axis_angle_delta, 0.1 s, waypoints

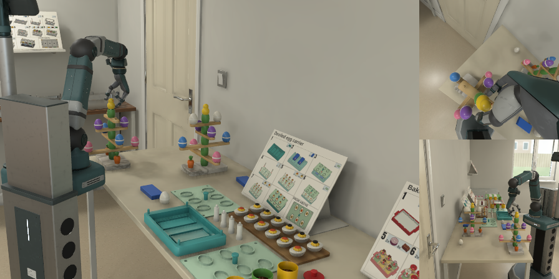R 502 198 308, -50 33 -80, 67 -44 -60, 28, tips 15 17 124, 16 76 126, 7 43 71. Base. Camera -1128 -1308 745, 83 49 -27, 52 -86 3

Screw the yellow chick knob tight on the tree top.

position: 0.1 0.4 0.0; rotation: 0.00 0.00 1.00 28.4; gripper: 2.8; thumb: 0.1 0.0 0.0; index: 0.0 0.0 0.0; middle: 0.0 0.0 0.2
base: 0.1 0.0 0.0
